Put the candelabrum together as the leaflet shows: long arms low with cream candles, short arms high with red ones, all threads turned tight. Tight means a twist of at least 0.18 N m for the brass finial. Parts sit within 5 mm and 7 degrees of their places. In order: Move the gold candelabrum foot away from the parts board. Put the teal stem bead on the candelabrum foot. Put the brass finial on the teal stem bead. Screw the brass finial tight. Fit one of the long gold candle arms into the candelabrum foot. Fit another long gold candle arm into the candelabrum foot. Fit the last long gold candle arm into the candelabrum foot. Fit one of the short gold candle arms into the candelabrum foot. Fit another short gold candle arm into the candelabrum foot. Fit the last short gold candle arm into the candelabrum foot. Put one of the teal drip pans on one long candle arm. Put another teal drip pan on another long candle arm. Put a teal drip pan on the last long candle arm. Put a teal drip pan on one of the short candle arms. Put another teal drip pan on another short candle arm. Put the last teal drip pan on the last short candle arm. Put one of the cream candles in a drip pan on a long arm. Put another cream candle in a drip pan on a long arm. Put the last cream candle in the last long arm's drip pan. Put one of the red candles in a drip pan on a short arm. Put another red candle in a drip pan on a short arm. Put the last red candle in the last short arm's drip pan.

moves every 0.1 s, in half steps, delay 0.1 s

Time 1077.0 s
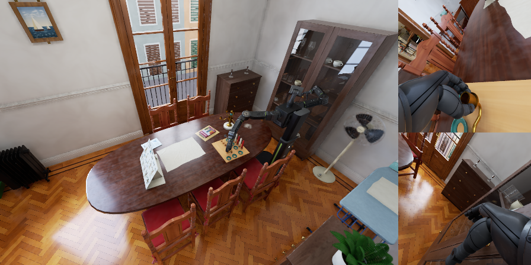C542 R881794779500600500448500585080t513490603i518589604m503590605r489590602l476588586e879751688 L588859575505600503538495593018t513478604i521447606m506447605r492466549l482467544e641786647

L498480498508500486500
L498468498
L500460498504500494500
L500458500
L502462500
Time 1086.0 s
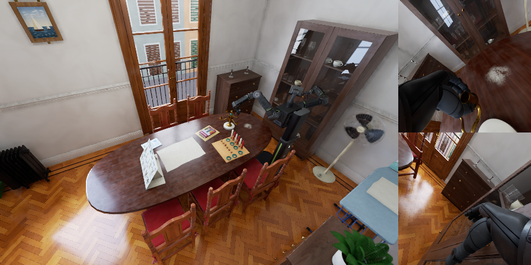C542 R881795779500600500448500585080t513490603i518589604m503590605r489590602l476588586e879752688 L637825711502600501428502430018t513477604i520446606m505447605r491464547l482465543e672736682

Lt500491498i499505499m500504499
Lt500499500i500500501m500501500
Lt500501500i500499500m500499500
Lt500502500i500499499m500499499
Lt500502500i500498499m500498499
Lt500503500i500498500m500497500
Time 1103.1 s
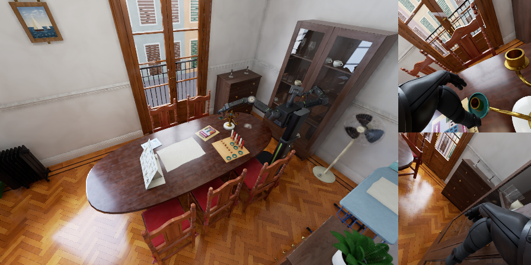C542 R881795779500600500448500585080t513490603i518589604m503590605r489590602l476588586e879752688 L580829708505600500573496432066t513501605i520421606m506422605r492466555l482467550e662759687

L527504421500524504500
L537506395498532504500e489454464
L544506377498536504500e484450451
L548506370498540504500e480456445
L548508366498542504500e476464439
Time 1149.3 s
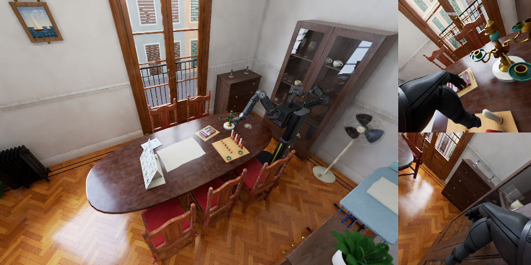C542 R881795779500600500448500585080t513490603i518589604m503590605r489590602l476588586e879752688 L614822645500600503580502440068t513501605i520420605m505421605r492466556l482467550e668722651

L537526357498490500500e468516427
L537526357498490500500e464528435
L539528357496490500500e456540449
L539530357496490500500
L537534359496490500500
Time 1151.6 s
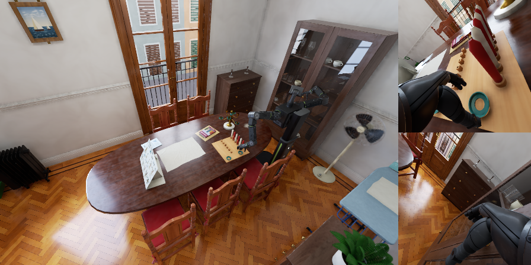C542 R881794778500600500448500585080t513490603i518589604m503590605r489590602l476588586e879752688 L631864582500600500588500453068t513501605i520420605m505421605r492466556l482467550e648759609

hold
L498516500
L498532500
L498544500498498500500
L498546500
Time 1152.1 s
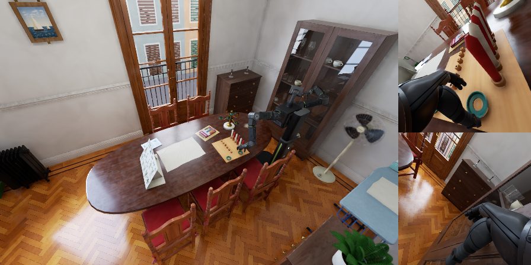C542 R881794778500600500448500585080t513490603i518589604m503590605r489590602l476588586e879752688 L631868582500600500588500453068t513501605i520420605m505421605r492466556l482467550e648762607

L500542500
L500536500
hold
L500512502
hold
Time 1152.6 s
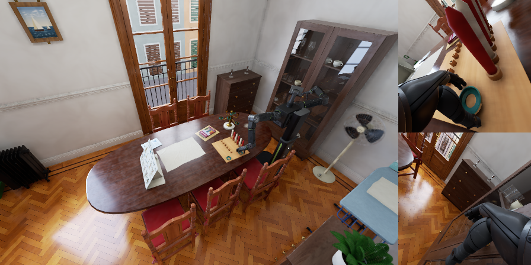C542 R881794778500600500448500585080t513490603i518589604m503590605r489590602l476588586e879752688 L631875582500600500589500453068t513501605i520420605m505421605r492466556l482467550e648767604

hold
hold
Lt500496500i500505500m500505500
hold
Lt500496500i500505500m500505500
Lt500496500i500505500m500505500
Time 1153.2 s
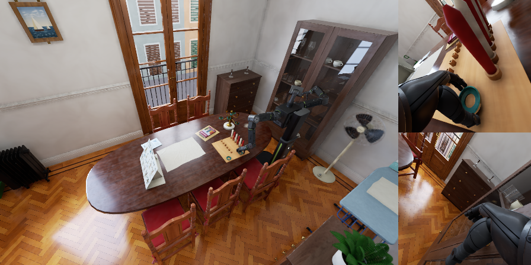C542 R881794778500600500448500585080t513490603i518589604m503590605r489590602l476588586e879752688 L631875582500600499589500454059t513497605i520425605m505425605r492466556l482467550e648767604

Lt500496500i500505500m500505500
Lt500496500i500505500m500505500
Lt500501500i500505500m500505500
Lt500496500i500501500m500501500
Lt500489500i500503500m500503499r500500498l500500498
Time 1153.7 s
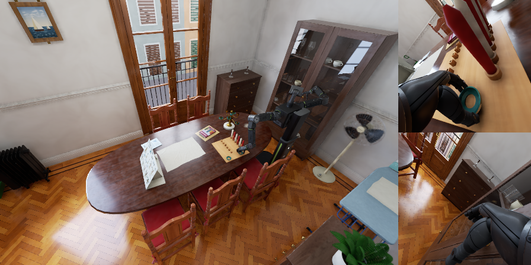C542 R881794778500600500448500585080t513490603i518589604m503590605r489590602l476588586e879752688 L630875582500600499589500454053t513497605i520431605m505431605r492466556l482467550e648767604

Lt501482499i500505500m500505499l501500498
Lr500500497
Lt501484498i499509499m500508498l501500498
Lm500509498r500500498
Lt500485499r500500498l500500498
Lm500508499r500500498l500500498
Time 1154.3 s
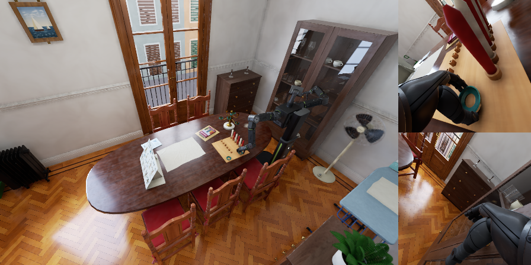C542 R881794778500600500448500585080t513490603i518589604m503590605r489590602l476588586e879752688 L630875582500600499589500454051t513494604i520430605m505430605r492466552l483467547e648767604

hold
L500496500t501483499i499507500m500507499r500500498l500500498
L500484500
L500466500
L500440500i499508499r499499498l500499499
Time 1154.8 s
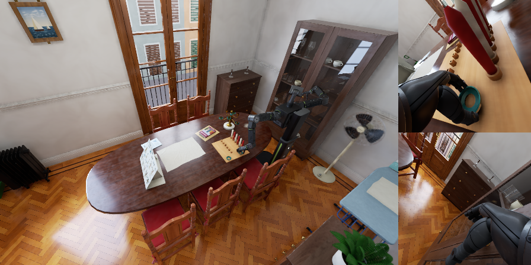C542 R881794778500600500448500585080t513490603i518589604m503590605r489590602l476588586e879752688 L630873582500600499589500454051t513494605i520430606m505430605r492467549l482467544e648765605

L500414502
L500388502
L500368506e510412558
L497360518502502500500e516406571
L495360534502504500500e523404581
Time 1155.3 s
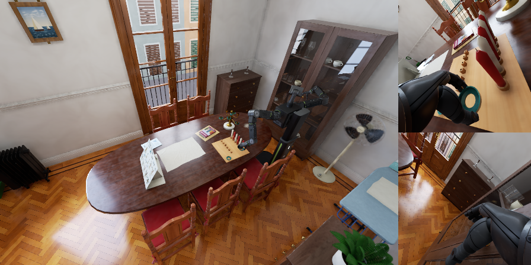C542 R881794778500600500448500585080t513490603i518589604m503590605r489590602l476588586e879752688 L630852583500600499589500453051t513494605i520430605m505430605r491466548l482466543e649749616

L488368558502506498500
L483380577500506498500
L479400601500508498500
L476420617500510498500
L474440631500512498500
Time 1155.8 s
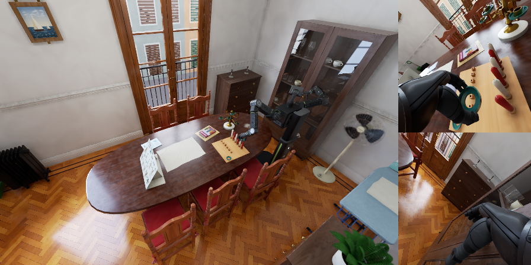C542 R881794779500600500448500586080t513490603i518589604m503590605r489590602l476588586e879752688 L628827597500600499587500450051t513494605i520430605m505430605r491466548l482466543e657732638

L471456637500512498500e549458606
L469466641502512498500e551468602
L469470643502514498500e553476596
L469470641500514498500e555484596
L471472643500514498500e557490592
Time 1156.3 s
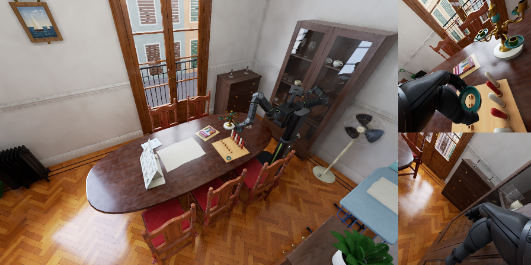C542 R881795779500600500448500585080t513490603i518589604m503590605r489590602l476588586e879752688 L621818626501600498582498442051t513494605i520430605m505430605r491466548l482466543e667725660

L471472643500512498500e557496586
L471472643502512500500e557502578
L469472641502512500500e556506572
L469472641502512500500e552510566
L469472641500512500500e546514560
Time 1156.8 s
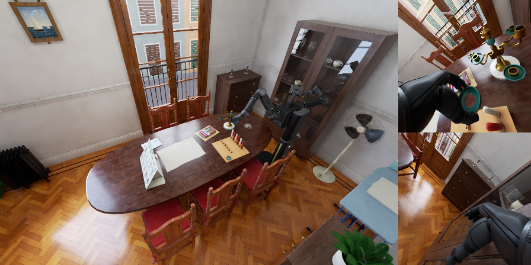C542 R881795779500600500448500585080t513490603i518589604m503590605r489590602l476588586e879752688 L616812656502600497576497435051t513494605i520430605m505430605r491466548l482466543e679726677

L469472641500512500500e539498531
L469472641500512500500e528486505
L469470639502512500500e516482491
L469468639502512500500e508496498
L467468639502512500500e500508510
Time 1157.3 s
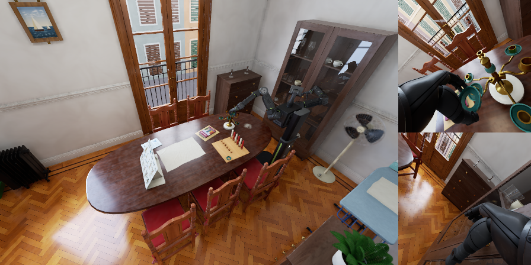C542 R881795779500600500448500585080t513490603i518589604m503590605r489590602l476588586e879752688 L610806686503600496570495429051t513494605i520430605m505430605r491466548l482466543e685725681

L467468641500514500500e493520520
L467472641500512500500e487534528
L469488639502512500500e479550537
L470510633502512500500e473566541
L475548605502510502500e467570537
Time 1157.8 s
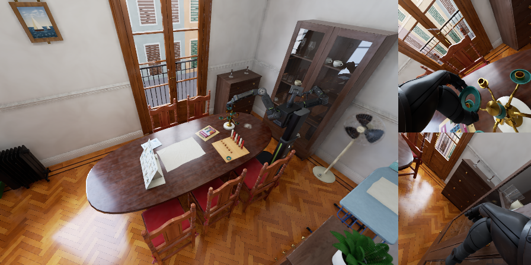C542 R881795779500600500448500585080t513490603i518589604m503590605r489590602l476588586e879752688 L603802717503600495564494423051t513494605i520430605m505430605r491466548l482466543e682733688

L482580575e465568529
L489586540
L493570516
L496542500
L498520496502500500500
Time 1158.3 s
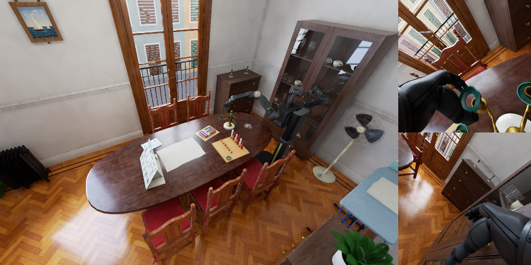C542 R881795779500600500448500585080t513490603i518589604m503590605r489590602l476588586e879752688 L601816730503600495561494421051t513494605i520430605m505430605r491466548l482466543e677744692

hold
hold
hold
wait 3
L500498494
hold
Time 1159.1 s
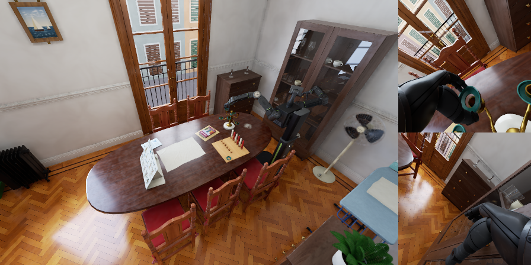C542 R881795779500600500448500585080t513490603i518589604m503590605r489590602l476588586e879752688 L601817730503600495561495421051t513494605i520430605m505430605r491466548l482466543e677744692

hold
hold
L500504496
L500508496
L500508498
L500506498
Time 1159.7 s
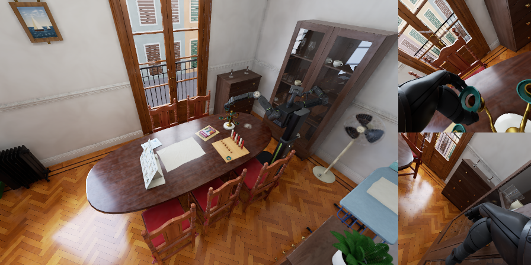C542 R881795779500600500448500585080t513490603i518589604m503590605r489590602l476588586e879752688 L601818729502600495561495421051t513494605i520430605m505430605r491466548l482466543e677744692

L500504498
L500506496
L500508496
L500512496
hold
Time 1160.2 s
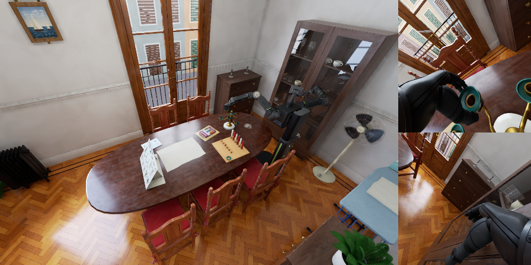C542 R881795779500600500448500585080t513490603i518589604m503590605r489590602l476588586e879752688 L601820729502600495561495421051t513494605i520430605m505430605r491466548l482466543e677745693

hold
hold
hold
L500512496
L500522496
L500528496
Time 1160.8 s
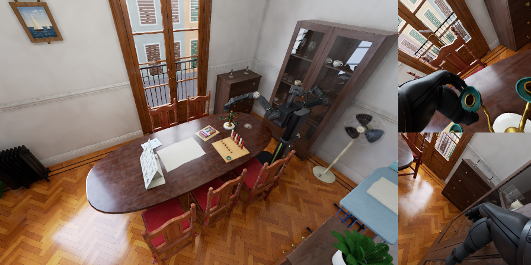C542 R881795779500600500448500585080t513490603i518589604m503590605r489590602l476588586e879752688 L601822729503600495561495421051t513494605i520430605m505430605r491466548l482466543e676746693

L500522496
L500514496
hold
hold
hold
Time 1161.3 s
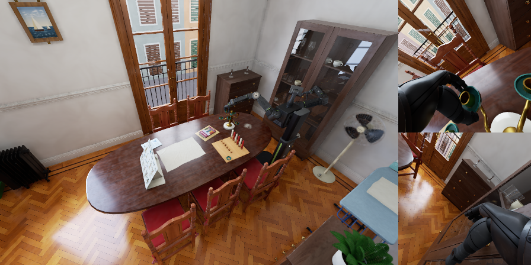C542 R881795779500600500448500585080t513490603i518589604m503590605r489590602l476588586e879752688 L601825729503600495561495421051t513494605i520430605m505430605r491466548l482466543e675747693

Lt501492500i500504500m500504500
Lt500499500i500500501m500501500
Lt500501500i500499500m500499500
Lt500501500i500499500m500498500
Lt500502500i500498500m500498500
Lt500503500i500497500m500497500
Lt500506500i500493500m500493500r500500502l500500502
Lt500503500r500501503l500501503
hold
Lr500500505l500501504
